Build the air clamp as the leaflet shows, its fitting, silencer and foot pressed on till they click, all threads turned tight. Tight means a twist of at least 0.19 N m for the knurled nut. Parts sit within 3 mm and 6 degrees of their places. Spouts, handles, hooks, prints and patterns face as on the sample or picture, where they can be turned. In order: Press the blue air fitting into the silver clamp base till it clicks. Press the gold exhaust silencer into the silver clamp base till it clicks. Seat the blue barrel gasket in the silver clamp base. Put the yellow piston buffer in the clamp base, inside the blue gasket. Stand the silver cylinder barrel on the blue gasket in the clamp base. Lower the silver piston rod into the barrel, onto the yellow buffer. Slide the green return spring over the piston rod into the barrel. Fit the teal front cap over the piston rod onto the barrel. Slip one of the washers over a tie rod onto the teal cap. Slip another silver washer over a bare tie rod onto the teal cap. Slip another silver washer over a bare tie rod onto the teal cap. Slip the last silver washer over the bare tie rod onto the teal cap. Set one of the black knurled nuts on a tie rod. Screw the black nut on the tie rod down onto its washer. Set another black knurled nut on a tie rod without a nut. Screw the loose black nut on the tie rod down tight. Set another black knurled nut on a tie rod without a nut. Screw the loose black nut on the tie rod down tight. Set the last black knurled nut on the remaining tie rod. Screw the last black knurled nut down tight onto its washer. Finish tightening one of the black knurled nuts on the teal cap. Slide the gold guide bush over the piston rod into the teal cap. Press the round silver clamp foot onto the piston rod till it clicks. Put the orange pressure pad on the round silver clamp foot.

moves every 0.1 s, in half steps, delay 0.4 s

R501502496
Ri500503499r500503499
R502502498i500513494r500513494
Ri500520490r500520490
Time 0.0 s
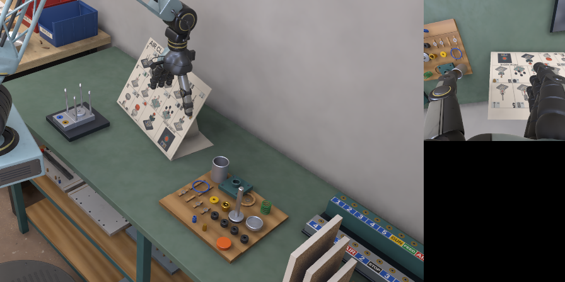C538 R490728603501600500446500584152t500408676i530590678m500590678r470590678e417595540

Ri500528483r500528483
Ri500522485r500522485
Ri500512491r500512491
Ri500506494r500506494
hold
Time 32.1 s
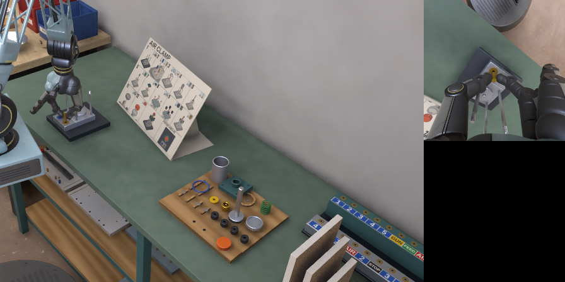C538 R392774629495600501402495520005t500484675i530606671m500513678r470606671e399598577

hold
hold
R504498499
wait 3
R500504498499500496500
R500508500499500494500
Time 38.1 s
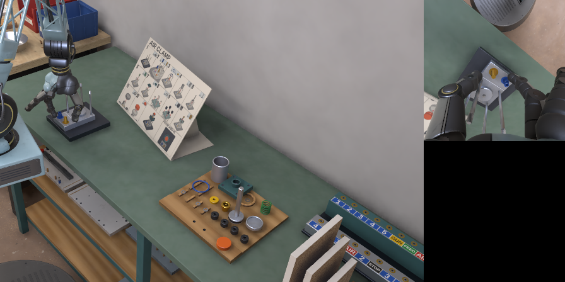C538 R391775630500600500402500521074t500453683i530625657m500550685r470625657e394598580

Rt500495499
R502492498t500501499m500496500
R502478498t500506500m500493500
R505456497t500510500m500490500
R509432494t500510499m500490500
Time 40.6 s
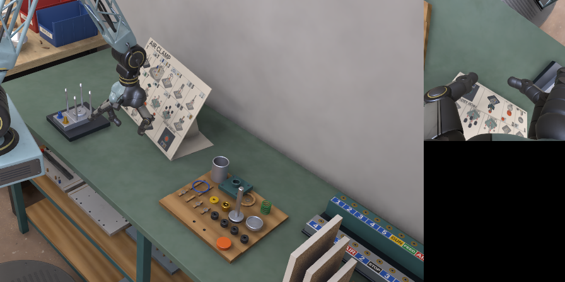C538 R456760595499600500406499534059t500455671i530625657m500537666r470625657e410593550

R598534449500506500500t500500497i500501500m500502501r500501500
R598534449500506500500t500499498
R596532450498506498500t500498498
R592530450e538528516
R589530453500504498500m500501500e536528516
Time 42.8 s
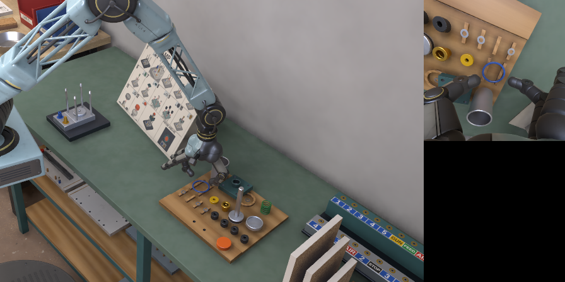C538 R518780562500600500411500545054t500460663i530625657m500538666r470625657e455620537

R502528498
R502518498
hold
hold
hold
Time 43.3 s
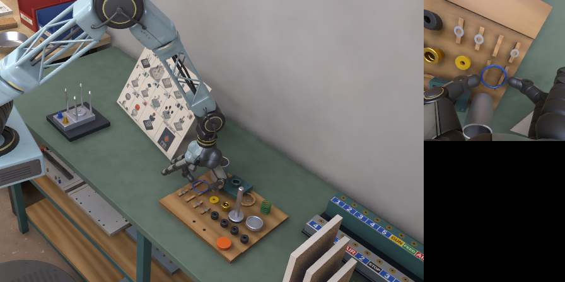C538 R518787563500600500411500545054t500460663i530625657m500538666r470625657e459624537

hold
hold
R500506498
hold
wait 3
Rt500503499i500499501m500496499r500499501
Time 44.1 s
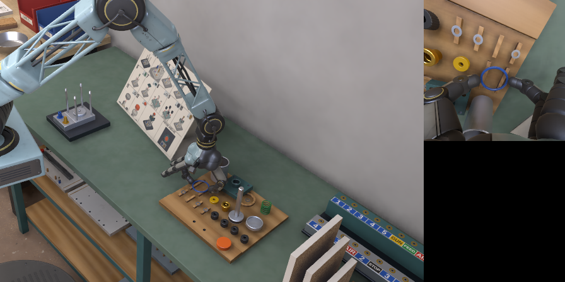C538 R518789563500600500411500545055t500460663i530625657m500538666r470625657e460626538

R500504500t500506498i500495504m500491498r500495504
Rt500508497i500493506m500488497r500493506
Ri500493506r500493506
Rt500506498i500492506m500492498r500492506
Rt500502500i500492506m500497499r500492506
hold
R502502498i500496503r500496503
R502494498
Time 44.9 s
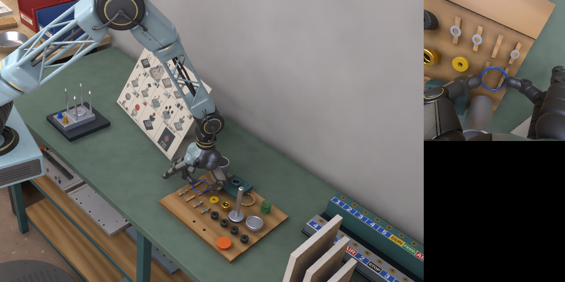C538 R518789563500600500411500545049t500463662i530618663m500535665r470618663e460626538

R493482507t500503499i500499500m500496498r500499500
R474474517500502500500i500501499r500501499
R450468535500504500500t500502498i500500499m500497498r500500499
R431464549500508500500t500502498i500498501m500497498r500498501
R418462559498508500500t500500497i500514489m500502497r500514489e416438579
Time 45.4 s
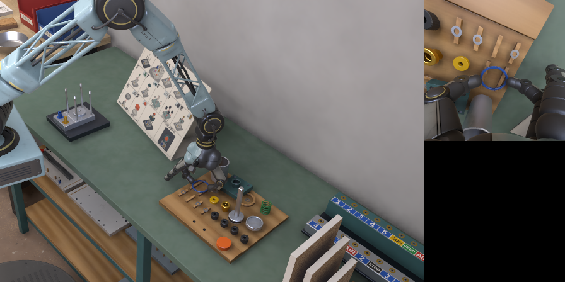C538 R518788563500600500411500545047t500463662i530610668m500534664r470610668e459625538

R412462559498508500500t500502498m500500498e412440582
R411462563498506500500i500513490m500497499r500513490
R428470551500506500500t500503500m500495500
R462486525t500506500m500495500
Rm500495500
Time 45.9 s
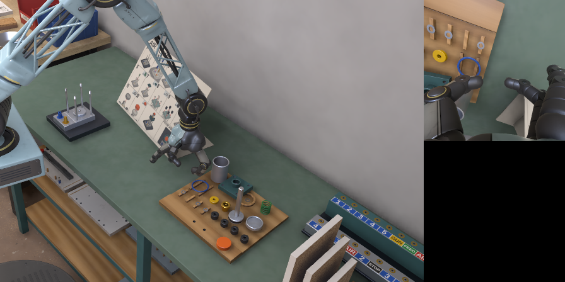C538 R502778574501600499413502550042t500466659i530616664m500531661r470616664e448615544

R505504495500500502500t500505500m500495500
Rm500495500
Rt500503500m500495500
Rt500503500m500495500
Rt500504500m500495500
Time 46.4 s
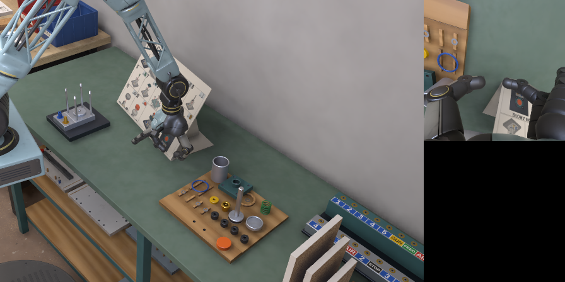C538 R490773582502600499415502553031t500471658i530624657m500525660r470624657e436607551

R501502496t500504500m500495500
Rt500505500m500495500
Rt500505500m500495500
Rt500505499m500495500
Rt500505499m500495500
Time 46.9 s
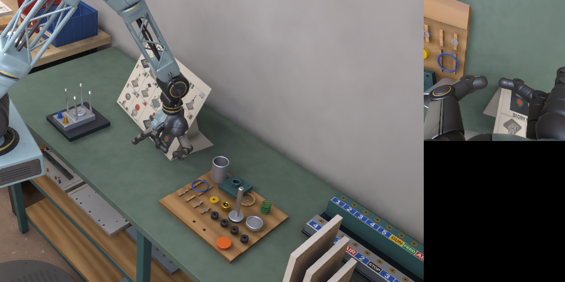C538 R490773582502600499415502553019t500475659i530624657m500518660r470624657e436607551

Rt500505499m500495500
Rt500504500m500495500
R504502499t500501500m500504500
R512500492t500497500m500509500
R524498484500498500500t500493500m500513500
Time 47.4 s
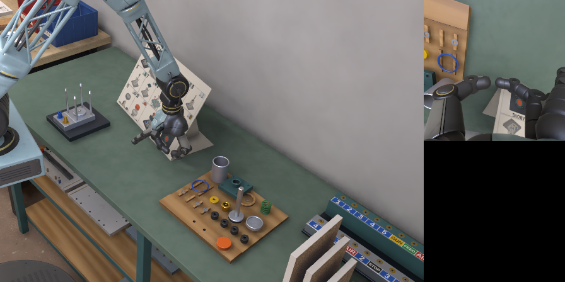C538 R490773582502600498415502553006t500482658i530624657m500511660r470624657e436607551

R548504467502496500500t500490500m500513500
R569514453502494502500t500488501m500512500
R585526442502494502500t500488500m500512500
R590532439502492502500t500488500m500512500
R581532445t500487506m500512506
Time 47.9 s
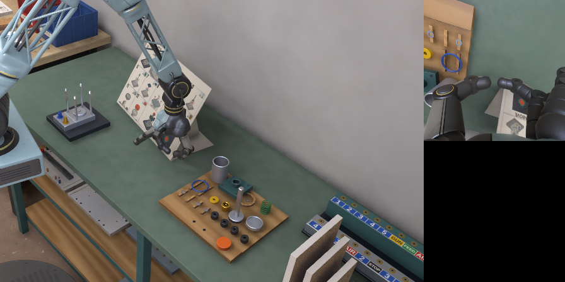C538 R493772580502600498414503552015t500480658i530624657m500518660r470624657e437607550

R567528454502494500500t500491506
R547524469
R531520480500498500500
R515514489
hold
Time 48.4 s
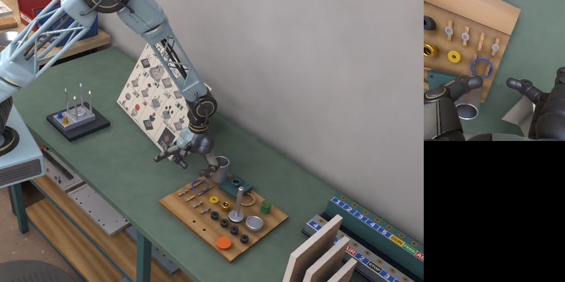C538 R513778567500600500412500547050t500463661i530624657m500536664r470624657e450616540

Rt500500499
hold
hold
R502512500500498500500
R502522500
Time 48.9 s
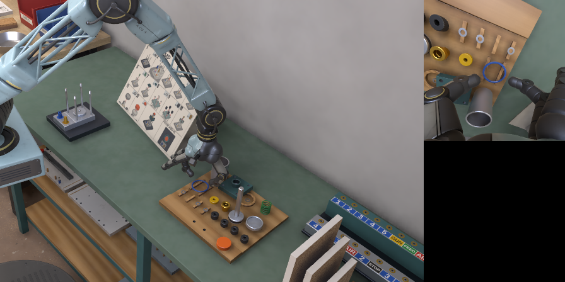C538 R518781563500600500411500546056t500459665i530624657m500539666r470624657e456621537

R500534500
R500538498e499504545
R500532498e497502544
R502522500e492498537
R502512498
hold
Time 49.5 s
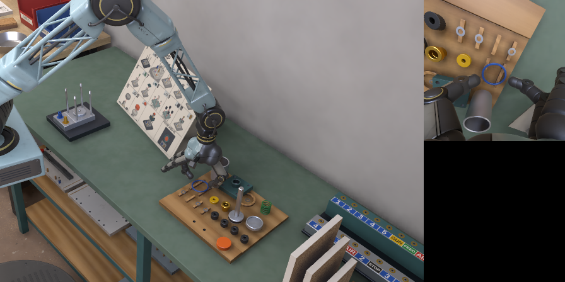C538 R518785563500600500411500545056t500460664i530624657m500539666r470624657e457623537

hold
hold
Rm500496495
R500504500m500495494
Rm500495495
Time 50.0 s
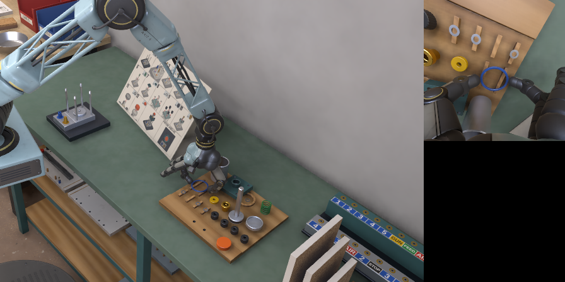C538 R518789563500600500411500545056t500459664i530624657m500539666r470624657e459626539

Rt500503499i500499501m500498502r500499501
Rt500507498i500493506m500495502r500493506
Rt500510498m500492501
Rt500508498i500492506m500490498r500492506
Rt500508497i500492506m500490496r500492506
R500502502i500492506r500492506
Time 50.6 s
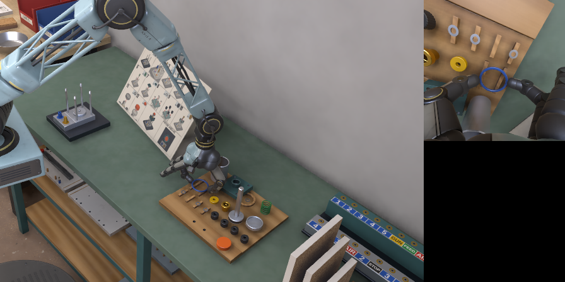C538 R517789563500600500411500545054t500458664i530624657m500536662r470624657e459625539

Ri500492505r500492505
R500504500t500507498i500492505m500493498r500492505
Ri500492505r500492505
Ri500492505r500492505
Ri500492504r500492504
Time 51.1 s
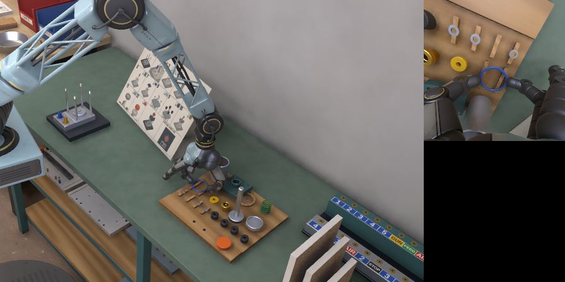C538 R517789563500600500411500545050t500461663i530613666m500534663r470613666e459625539

hold
R500498500
R498488502i500497501m500493498r500497501
R485478511500502500500
R464470527500504500500t500509497i500497501m500495498r500497501
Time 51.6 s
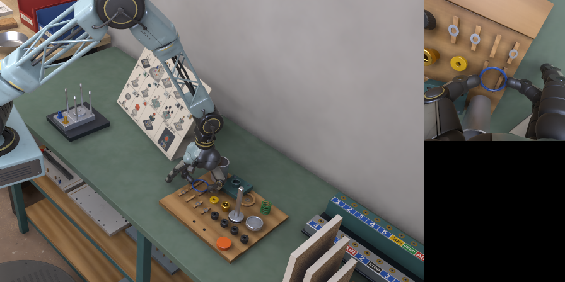C538 R517789563500600500411500545051t500460663i530601674m500534663r470601674e459625539

R440466543498506500500t500508496
R424462554498508500500t500507496
R414462560498508500500m500493497
R414462560498508500500m500492497
R414462560498510500500
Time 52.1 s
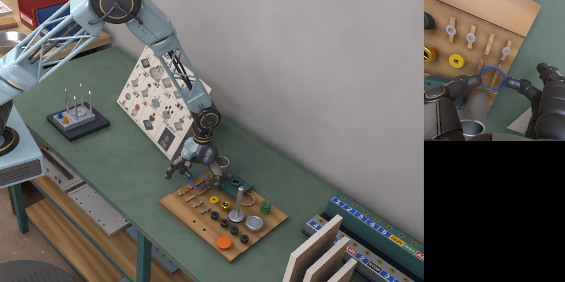C538 R514785566500600500411500546047t500462663i530596676m500532662r470596676e455621540

R414462562498510500500
R412462561498510500500e405454566
R412462559498510500500e404458562
R414462560500508500500e405462554
R414462560500508502500e407466544
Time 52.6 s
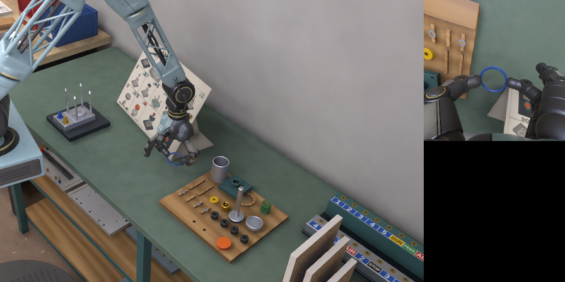C538 R493774581502600498415503553048t500462661i530595676m500534662r470595676e438609551

R414462562498510502500e408470538
R412462561498510500500e412474533
R414462562498508500500e415476527
R414462560498508500500e421480525
R416462560500510500500
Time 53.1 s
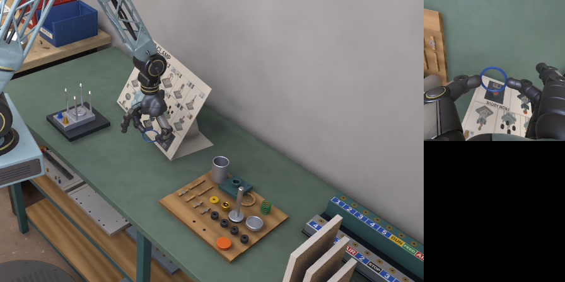C538 R470764597504600497420505560048t500462661i530595676m500534662r470595676e418599559

R414460560500510500500
R412462559498510500500
R414462562498508500500
R416462562500508500500
R414460560500510502500
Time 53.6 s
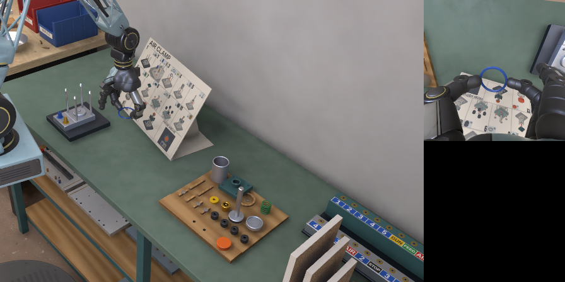C538 R447753613505600495426507567048t500462661i530595676m500534662r470595676e399592561

R414460560500510500500
R414462562498510500500
R414470562498508500500
R418482559500508500500
R440516545500506500500
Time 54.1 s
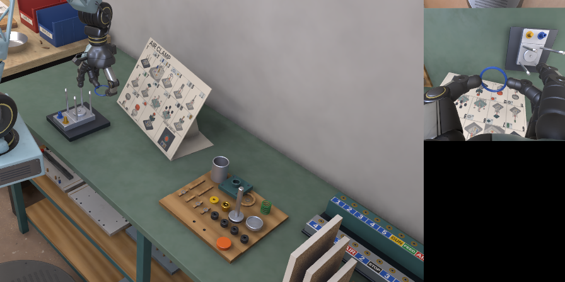C538 R425743629506600493432509572048t500462661i530595676m500534662r470595676e385589559

R462550527500504502500
R485576511500502502500
R497584504
R502582498
R505582497e507540593
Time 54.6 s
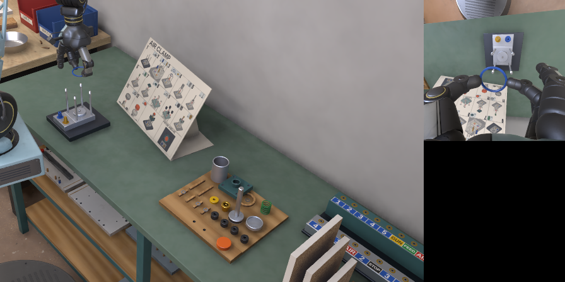C538 R403737644507599492438511577048t500462661i530595676m500534662r470595676e379589562

R503582496
R501582496
R502576498
R505570497
R503552496
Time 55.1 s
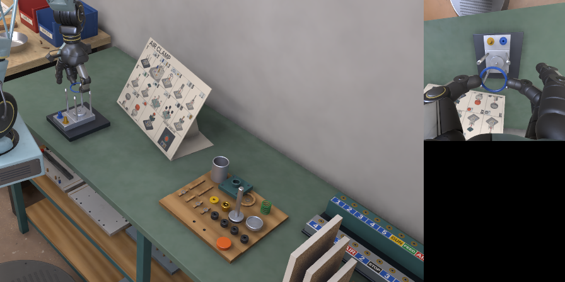C538 R401757646507599491438511578048t500462661i530595676m500534662r470595676e384595578

R500536498
R502516498
R502506498
hold
hold
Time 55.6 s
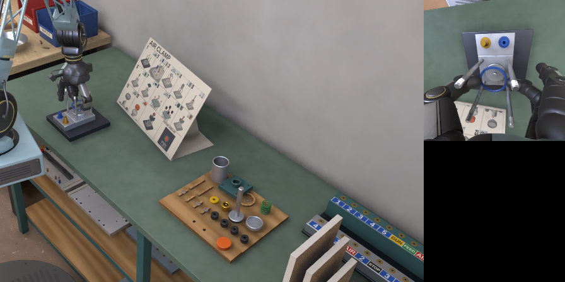C538 R401775646506599491438511578048t500462661i530595676m500534662r470595676e388603593

hold
hold
hold
R503500496
hold
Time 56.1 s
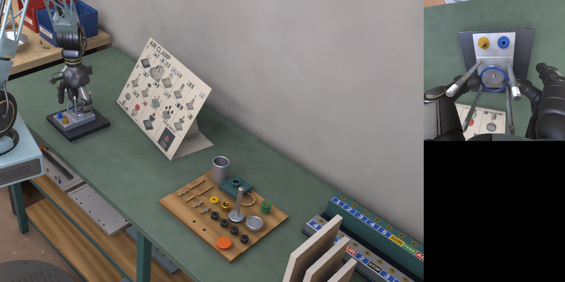C538 R401777646507599491438511578048t500462661i530595676m500534662r470595676e388604595

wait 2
R502508498m500493499
R500516498502502500500
R500520498
R502520498
R502518498
R503516496
R503510496
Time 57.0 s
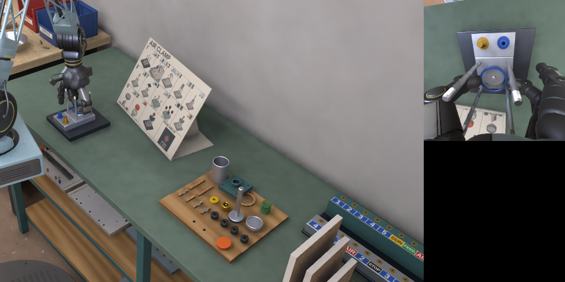C538 R401779646507599492439510578048t500463661i530595676m500534662r470595676e388605595

hold
hold
Rt500503499m500496500
R502502498t500499500m500499500
Rt500499501m500500501
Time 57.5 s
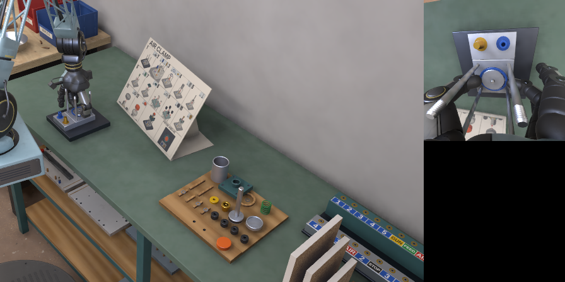C538 R401782646507599492439510578048t500463661i530595676m500534662r470595676e389607598

Rt500499501m500501502
Rt500499502m500502503
Rt500499503i500502499m500503504r500502499
Rm500503504
R502494498m500504504
R502482498m500505504
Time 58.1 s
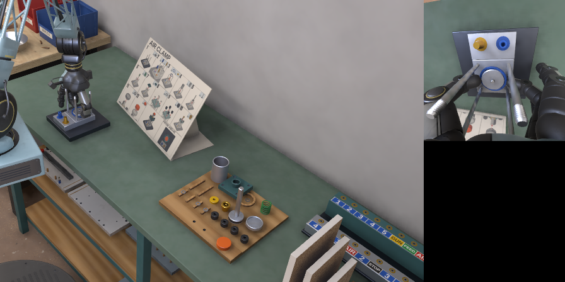C538 R401782646506599492439510578049t500461662i530595676m500534663r470595676e389607598

R503458496m500504503
R503432496t500499499i500512494m500501500r500512494
R504414499i500519489m500500499r500519489
R502408498
R505406497498502502500i500514491r500514491
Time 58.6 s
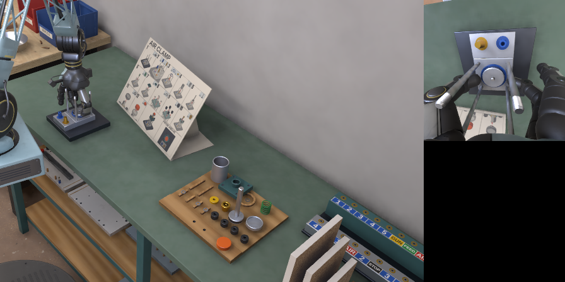C538 R401779646506599492439510579054t500460665i530596675m500538667r470596675e389606597

R509406494498504502500i500510493r500510493
R517408489500506500500i500509493r500509493
R526408481500512500500
R539414471502518500500
R555424462502526498500i500502498
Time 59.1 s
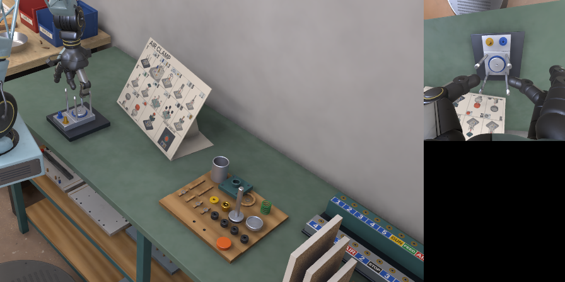C538 R401757645506599492439510579055t500459664i530617663m500538667r470617663e385595579

R567444453502532498500r500501499
R574462446502536498500
R580482441502538498500
R580496441503538496500
R580506441505538497500
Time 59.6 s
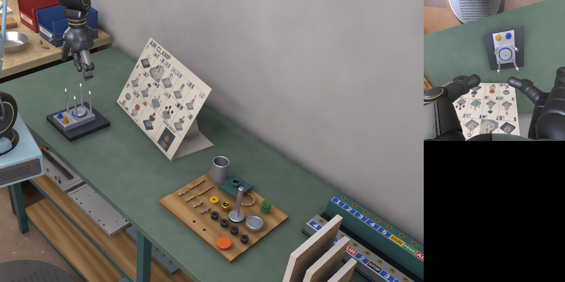C538 R410735639506600494452509587055t500459664i530624657m500538667r470624658e379588559

R580514441504538499500
R580520441504538499500
R580524441502538498500
R580522441505538497500
R580522441505538497500
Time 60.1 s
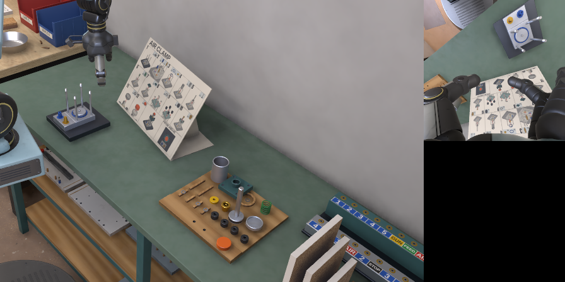C538 R429731625506600496484505599055t500459664i530625657m500538667r470624657e379586550

R580522441504538499500
R580522441504538499500
R580522441504538499500
R578522440504538499500e525510530
R580522441504538499500
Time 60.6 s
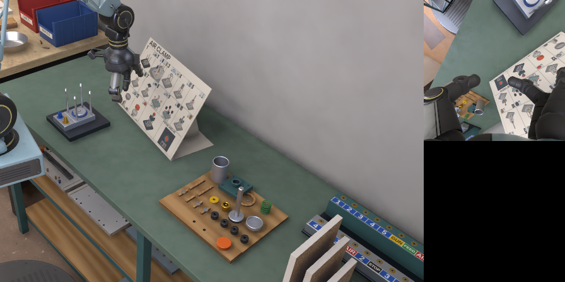C538 R448736610506600498518501598055t500459664i530625657m500538667r470624657e385587550

R579522443504538499500
R580522441504540499500
R580522439504538501500
R580522439504538501500
R580522441504538501500
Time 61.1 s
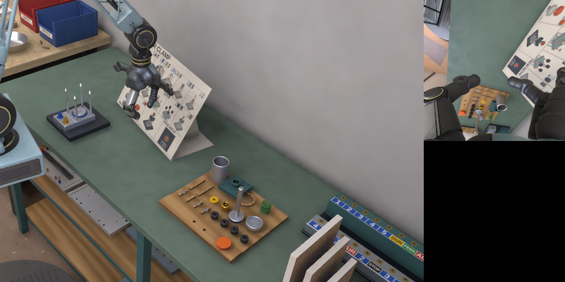C538 R468741595506600500550497587055t500459664i530625657m500538667r470624657e394589554

R577524442504538499500
R578524440504538499500
R578522440504538501500
R580522441504538501500
R580526441504538501500
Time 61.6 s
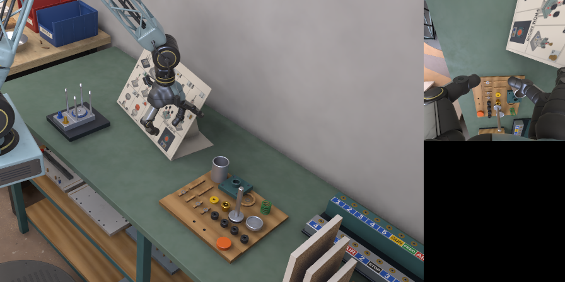C538 R487746581505600502576495565055t500459664i530625657m500538667r470624657e408594556

R578530440504538501500
R577536442504538501500
R577542442504538501500
R573550446504536501500
R565558450504532501500
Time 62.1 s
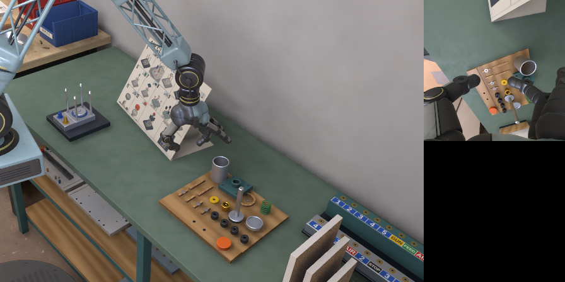C538 R507751566505600504593494535055t500459664i530625657m500538667r470624657e424601556

R556566458504526501500
R546572467502522498500
R533576476500516498500e530534524
R519574486500510498500e523530527
R510564492
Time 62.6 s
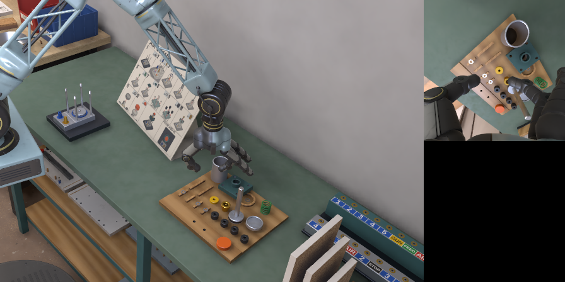C538 R524763552504600506600495504055t500459664i530625657m500538667r470624657e442612555

R505546497
R502528498
hold
hold
hold
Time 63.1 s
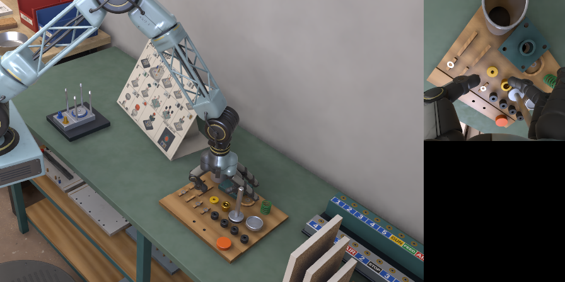C538 R530780548505600507600495494055t500459664i530625657m500538667r470624657e456625555

hold
hold
hold
R500504500
R500506500
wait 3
